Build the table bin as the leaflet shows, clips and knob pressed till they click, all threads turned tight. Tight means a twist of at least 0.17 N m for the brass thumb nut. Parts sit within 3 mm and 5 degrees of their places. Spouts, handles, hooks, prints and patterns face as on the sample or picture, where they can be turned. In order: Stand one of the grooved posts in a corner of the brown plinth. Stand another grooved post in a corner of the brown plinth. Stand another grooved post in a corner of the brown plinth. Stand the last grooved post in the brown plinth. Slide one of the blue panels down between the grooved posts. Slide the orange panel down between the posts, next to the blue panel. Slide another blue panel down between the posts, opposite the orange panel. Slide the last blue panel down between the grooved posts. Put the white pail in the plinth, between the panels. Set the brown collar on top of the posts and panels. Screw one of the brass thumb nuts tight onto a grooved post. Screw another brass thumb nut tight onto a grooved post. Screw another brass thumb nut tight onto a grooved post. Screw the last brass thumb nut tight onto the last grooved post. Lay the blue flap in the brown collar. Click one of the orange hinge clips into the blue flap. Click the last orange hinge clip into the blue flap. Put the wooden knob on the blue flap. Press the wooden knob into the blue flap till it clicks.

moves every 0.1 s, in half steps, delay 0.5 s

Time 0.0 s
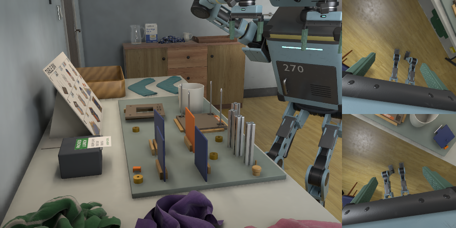C519 R576535579500600500425500567110e540502645 L632542531501600500425501567110e699507500

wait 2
R500502500e498496500 L500502500e500496500
Re498492502 Le502492498
Re498488504 Le502488498
Re498486504 Le502486498
R500502500e496482504 L500502500e504482498
Re496478504 Le504480496
Re496476504 L498502498e504476498
Re498474504 Le504476498
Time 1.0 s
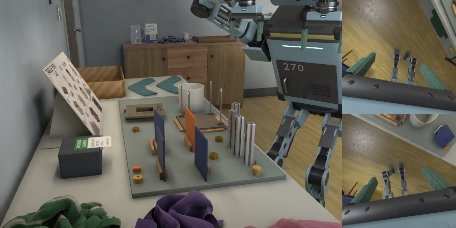C519 R576535579500600500425500567110e540501645 L632542531501600500426501567110e699506500

Re498474504 Le504476498
Re498474504 Le504474500
R500500500e500474504 Le504474500
R502500500e500476504 L500500500e504478500
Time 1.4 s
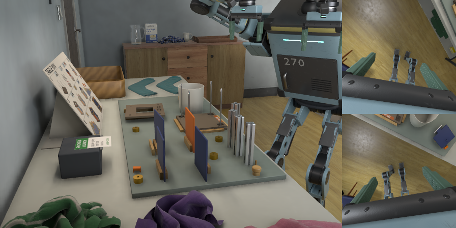C519 R576535579500600500425500567110e539497646 L632542531501600500425501567110e700502499

Re500480502 Le502480502
R500498500e502484502 L500498500e502484502
Re502488504 Le502488502
Re500492502 Le502492500
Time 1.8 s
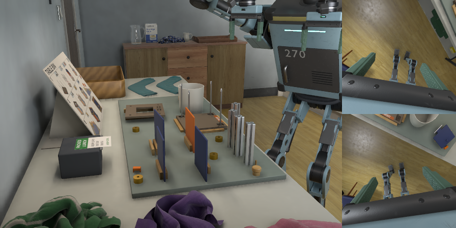C519 R576535579500600500426500567110e539491647 L632542531501600500426501567110e701496499

hold
hold
hold
hold
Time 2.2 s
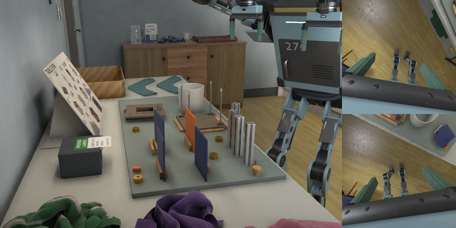C519 R576535579500600500425500567110e539486647 L632542531501600500426501567110e702492499

hold
B501501498
B507504492
B516508482
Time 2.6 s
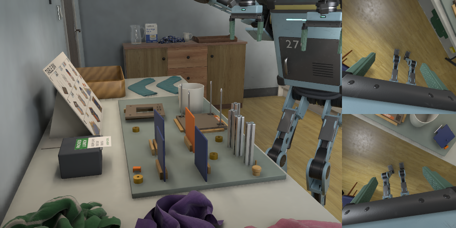C519 R576535579500600500426500567110e539485647 L632543531501600500426501567110e702491499

B526513471
B535517461
B543520452
B549523445
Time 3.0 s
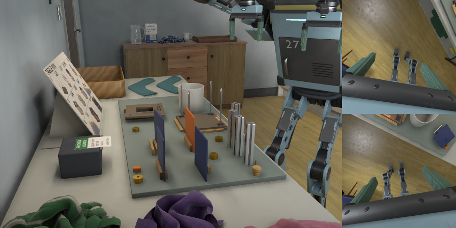C519 R576535579500600500426500567110e539485648 L632542531501600500426501567110e701491499

B554525439
B558527435
B561528432
B561528431
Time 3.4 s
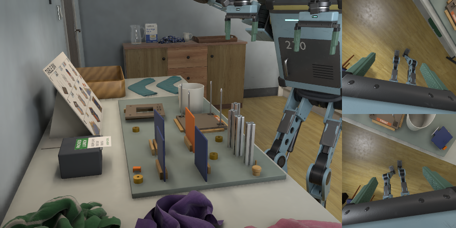C519 R569535576500600499431500573110e538485647 L620542524500600500431501573110e687491486

B560527433
B558526436
B554524440
B548522446
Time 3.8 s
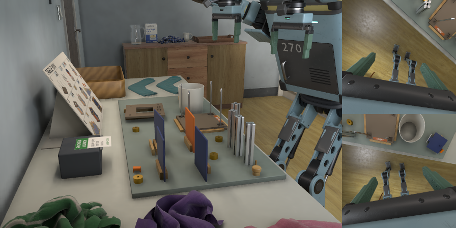C519 R552535571499600500446500584110e534485647 L593542510500600500446501584110e652491462

B541519453
B533516462
B524512472
R504498502 B515508483
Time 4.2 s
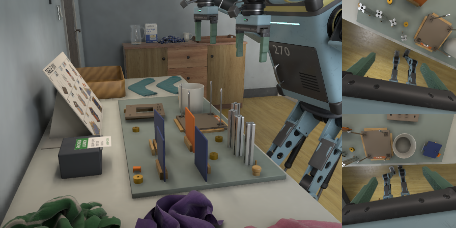C519 R532535570499600500464500593110e530485647 L560542501501600500464501593110e608491442

B506503493
hold
hold
hold
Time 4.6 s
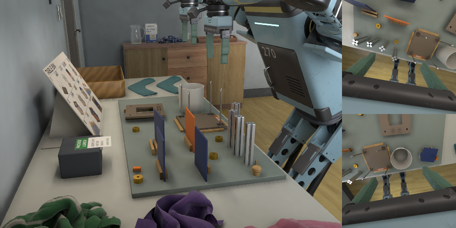C519 R517535571500600500478500598110e528485648 L535542499501600500478501598110e575491434

hold
hold
hold
hold
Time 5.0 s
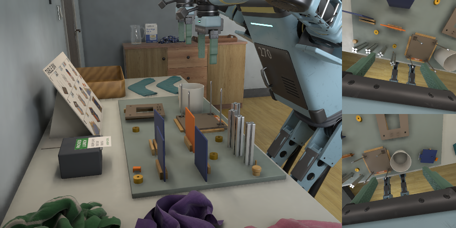C519 R515535572500600500481500598110e527485649 L530542500501600500481501598110e567491433

R495502514498498506500 L508508501500508500460
R486506529495494512500 L518520501500518500460
R474510554490486523500 L534536505500532500460
R462514577485482533500 L550550506500548500460
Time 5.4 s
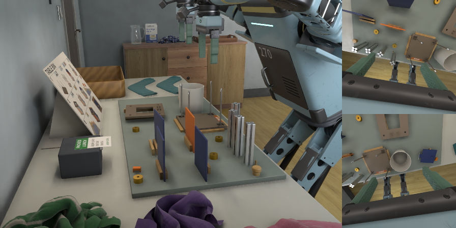C519 R515535572500600500481500598110e527485649 L530542500500600500481501598110e568491433

R454516597485480541500e576554621 L566566507500562500469
R451516602484478545500e595564618 L572572508500568500500
R454514597486478543500e604566605 L568568508500564500500
R459512587491482539500 L558560507500554500500
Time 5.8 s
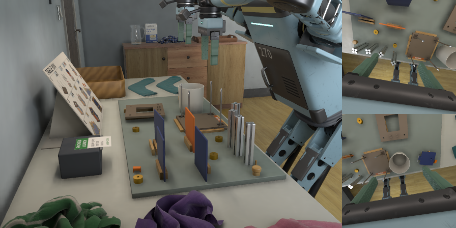C519 R514536575495600498479501598110e529487653 L532544500500600500487501599088e568492432

R471508564494488530500 L542542503500538498500
R481504539496492520500 L524524502500524498500
R491502517 L510512501500512500500
hold
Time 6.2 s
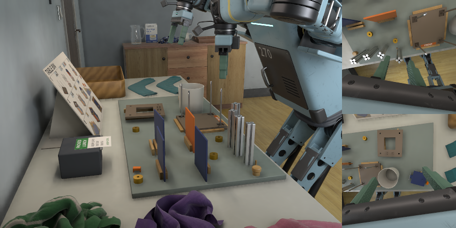C519 R504539594469594484463504593110e543498677 L545558502500600500530500595043e569499428

R500500500
hold
L500502498
L498514496500506500500e502498500
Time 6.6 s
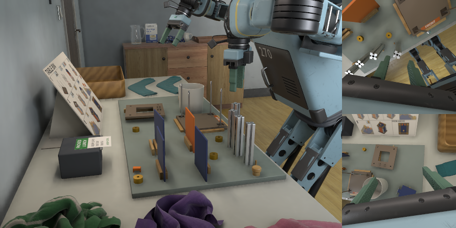C519 R496541609451583474453500588110e560509690 L555567503500600500558500581043e568505427

L497528494500514500500e500512500
L495544494500516500500e498526498
L497556494500514500500
L496558496500508500500
L500554500
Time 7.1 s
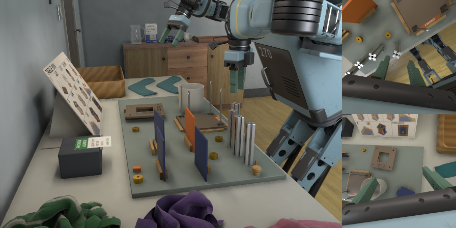C519 R496541610450583474453499588110e561509690 L555568503500600500559500580043e568505427

L500536502
L500518500
hold
hold
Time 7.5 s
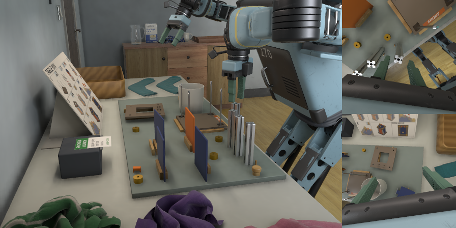C519 R496541610450583474453499588110e561509690 L555577502500600500568500574043e568510427

L500500500500500500470
hold
hold
hold
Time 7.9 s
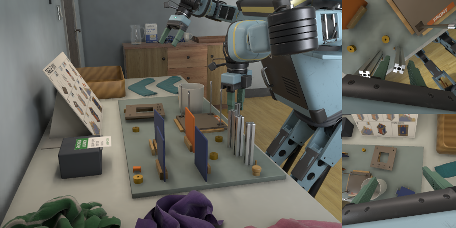C519 R496541610450583474453499588110e561509690 L554585502501600500568500573043e567515427

hold
hold
L500486500
L500470500500500500490
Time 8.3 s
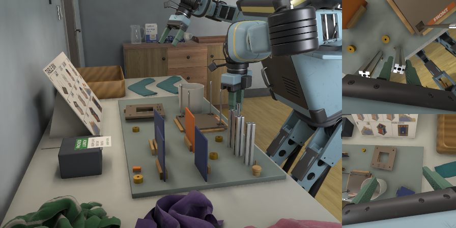C519 R496541610450583474453499588110e561509690 L554585502501600500568500573022e567515427

L500442504500496500500
L497416508500492500500e501448508
L494398520500480500500e495432518
L491390533500466500500e486428529
L491388541500460500500e485426539
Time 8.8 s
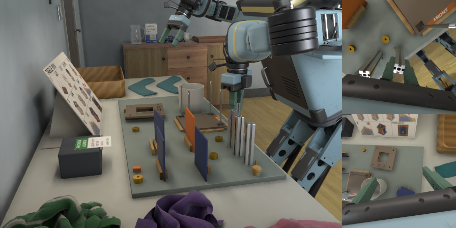C519 R496541610450583474453499588110e561509690 L554584502501600500568500573021e567515427

L488392547500456500500e484424545
L485416565500454498500e471436564
L477434588500452500500
L475470604500454500500
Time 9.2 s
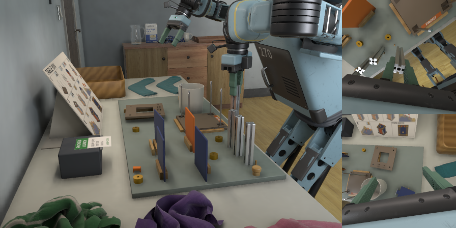C519 R496541610450583474453499588110e561510690 L554567503500600500562500578021e567504428

L473490614500456500500
L473500614502458500500e459474611
L473502608502460502500e471476606
L477504590502466502500e479486589
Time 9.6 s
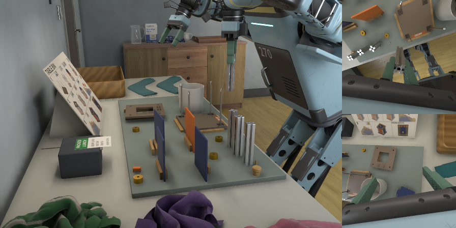C519 R496541610450583474453499588110e561509690 L551545514500600499534501594021e562488439

L482508567502476502500e486494567
L489516537502486500500
L495520514500494500500
L498512504
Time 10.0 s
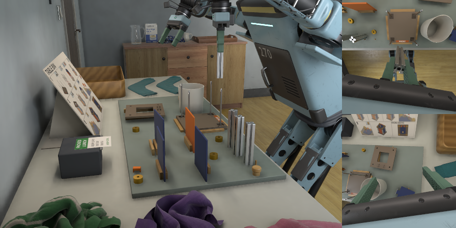C519 R496541610450583474453499588110e561509690 L544541538501600499501501600021e552480462

hold
hold
hold
L500510498
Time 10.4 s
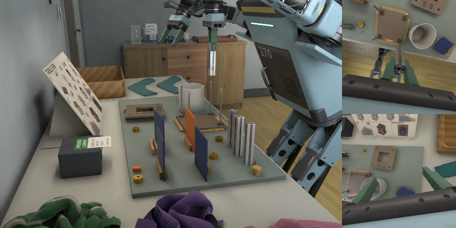C519 R496541610450583474453499588110e561509690 L540543553501600499481501598021e548478477

L500518496
L500522498
L500524500500500498500
L500536500
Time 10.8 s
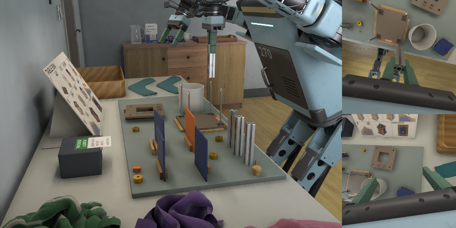C519 R496541610450583474453499588110e561509690 L540544554500600499481501598021e547479478

L500550500
L500574500
L500592500e483538513
L500598500e483540515
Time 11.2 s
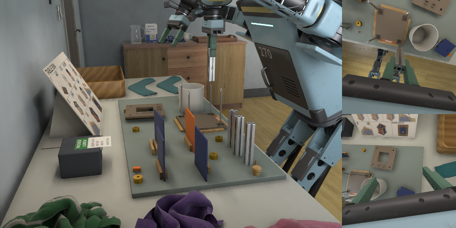C519 R496541610450583474453499588110e561509690 L540548553500600499481501598021e547481478

L500592500
L500572500
L500550500
L500530500
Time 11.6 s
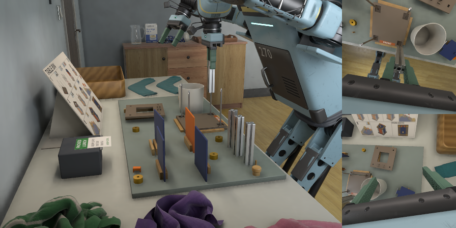C519 R496541610450583474453499588110e561509690 L540561553501600499481501598021e544486479

L500520500
hold
L500502500
hold
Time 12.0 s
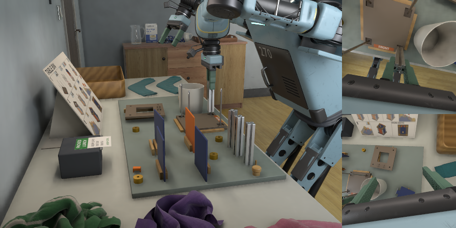C519 R496541610450583474453499588110e561509690 L540579553501600499481501598021e540496481

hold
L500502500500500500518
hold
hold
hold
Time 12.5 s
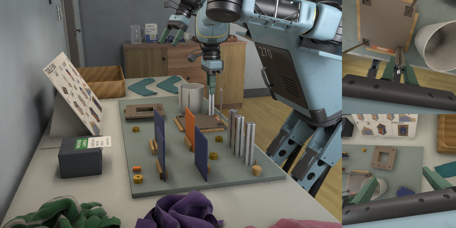C519 R496541610450583474453499588110e561509690 L541583553501600499481501598021e539498482

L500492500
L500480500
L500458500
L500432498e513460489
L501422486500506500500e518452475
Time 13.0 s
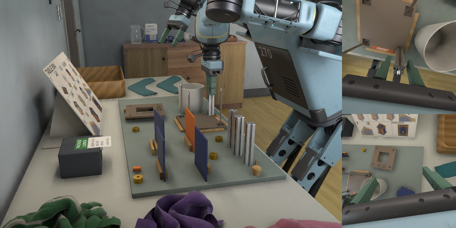C519 R496541610450583474453499588110e561509690 L541583553501600499481501598039e539499482

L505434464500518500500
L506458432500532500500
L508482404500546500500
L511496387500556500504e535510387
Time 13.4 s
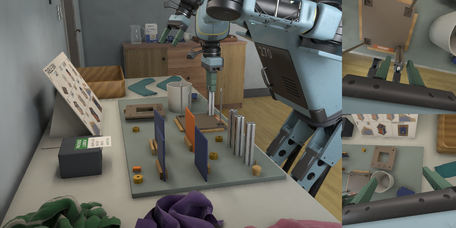C519 R496541610450583474453499588110e561509690 L541578553501600499481501598039e540496481

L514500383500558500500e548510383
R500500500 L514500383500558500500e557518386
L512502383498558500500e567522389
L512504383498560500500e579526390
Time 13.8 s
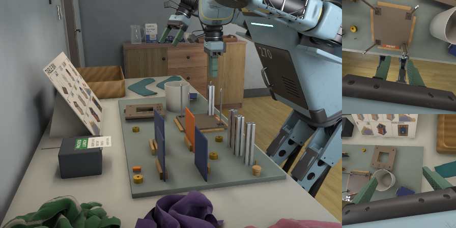C519 R496541610450583474453499588110e561510690 L541565545501600499494501600039e544489471

L512506381500560498500e591534397
L512506383500558500500e600536406
L512510383498558500500e605534418
L511514389498556500500e606536430
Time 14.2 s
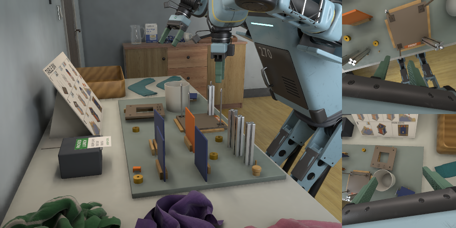C519 R496541610450583474453499588110e561509690 L545564521500600500536500593043e555492446

L510512399500552500500e601534448
L509508418498542500500
L504506446498528500500
L500502472498514500500
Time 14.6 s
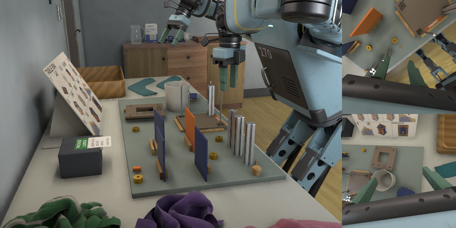C519 R496541610450583474453499588110e561509690 L548565495500600501573499569043e575499424

L501502490498506500500
L500500498
hold
hold
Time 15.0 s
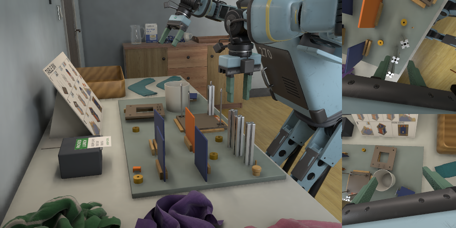C519 R496541610450583474453499588110e561510690 L551568473501600500593499537043e597506412

L498512502
L498528502
L500546500
L498558500
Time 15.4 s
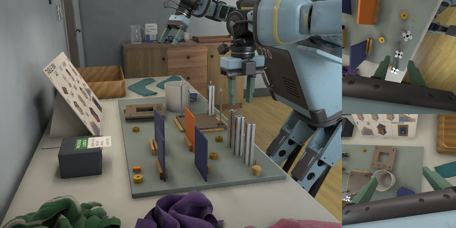C519 R496541610450583474453499588110e561510690 L551568470501600500595499530043e600507411

L500560500
L500552500
L500534502
L500518500
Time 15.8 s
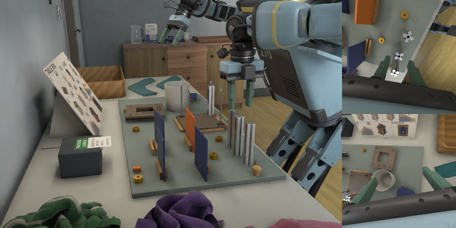C519 R496541610450583474453499588110e561510690 L551572470501600499595499531043e599508411

L500506500
hold
L500500500500500502470
hold
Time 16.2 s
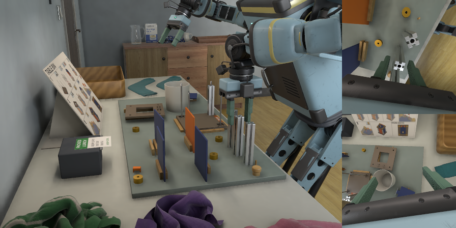C519 R496541610450583474453499588110e561510690 L551584470501600500595499531043e598513411

hold
hold
hold
hold
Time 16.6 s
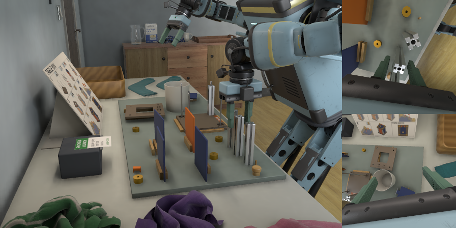C519 R496541610450583474453499588110e561510690 L551585470501600500595500531043e597514411

L500486500e502490500
L500468500e504482500
L500440500e510474497
L500414500
L500392500
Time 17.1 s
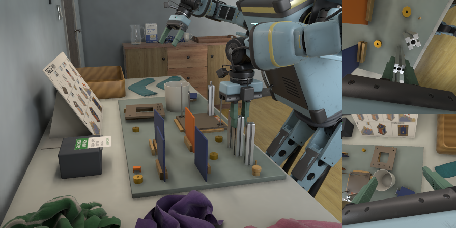C519 R496541610450583474453499588110e561510690 L551585470500600500595500531021e598514411

L500386502
L495394510
L488408525e475452516
L473436556500502500500e441444533
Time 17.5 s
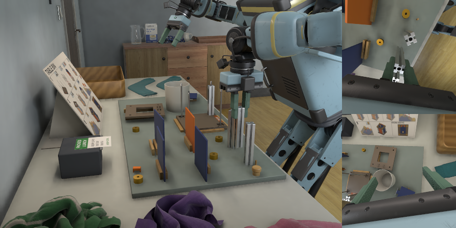C519 R496541610450583474453499588110e561510690 L551576470500600500595500531021e599510411

L459464585500504500500e412446549
L451482602500506500500e398452564
L447484608
L449484608502504500500
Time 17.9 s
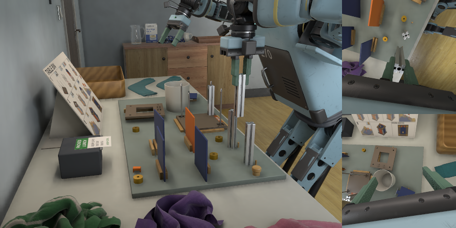C519 R496541610450583474453499588110e561510690 L550552471500600499595500531021e600503412

L449484608502506500500
L447488608e422474594
L449490608500504500500e432474599
L449494608500506500500e438486599
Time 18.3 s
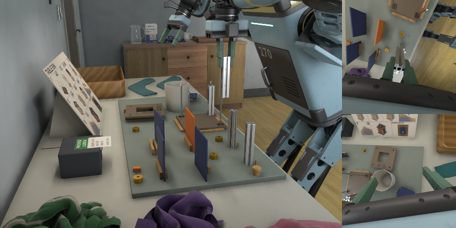C519 R496541610450583474453499588110e561509690 L541545490500600499596500528021e583491422

L449498608502506502500e444496602
L449500604502504502500e451500604
L450500600502504502500e459504603
L459502585e471506588
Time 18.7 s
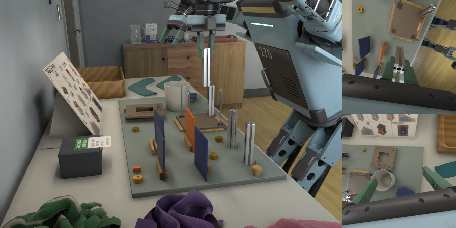C519 R496541610450583474453499588110e561509690 L529542513500600499597500525021e563485441

L469506564500502500500
L481514535
L491518511
L496512500
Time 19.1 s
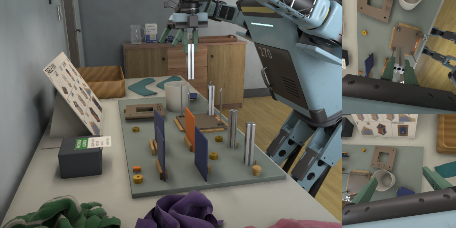C519 R496541610450583474453499588110e561509690 L517541536500600499598500521021e550483463

hold
hold
hold
L500508500500502502500
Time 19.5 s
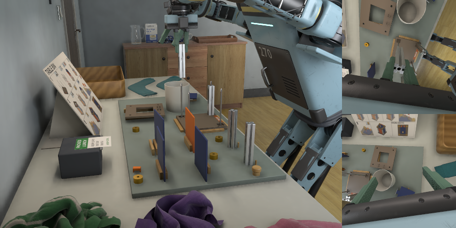C519 R496541610450583474453499588110e561509690 L512543548501600499598500520021e544485478

L500516498
L500520498
L500520498
L500524500
L500530500
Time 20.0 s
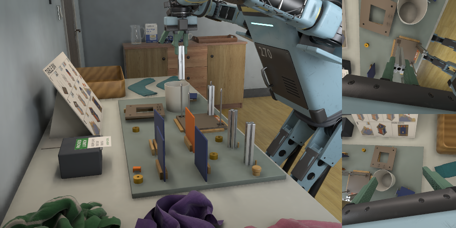C519 R496541610450583474453499588110e561509690 L511544548500600499598500520021e544486478

L500550500e494516502
L500570500
L500582500
L500586500
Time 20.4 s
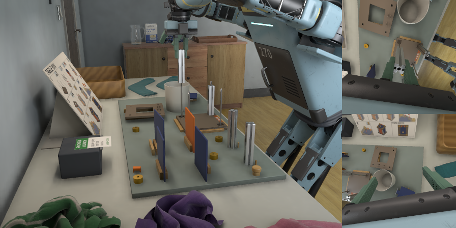C519 R496541610450583474453499588110e561509690 L511548548500600499598501519021e543488478

L500584500e490540503
L500576500e492536503
L500554500e494528505
L500536500e496520504
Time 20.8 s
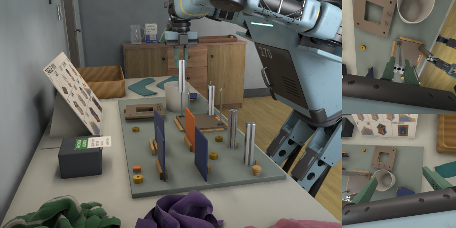C519 R496541610450583474453499588110e561509690 L511559548500600499598501519021e542492478

L500520502e498510504
L500516500e498510502
L500506500e500502500
L500502500
